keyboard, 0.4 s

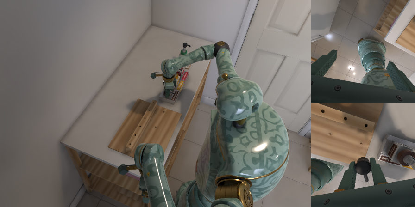R 98 1113 987, -1 100 -1, -12 1 99, 30. L 2 884 348, 0 100 0, 15 0 99, 110. Base. Camera 1292, 2 77 63, 100 -3 0

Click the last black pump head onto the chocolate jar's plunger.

R> d17 r28 w85 e16 x30
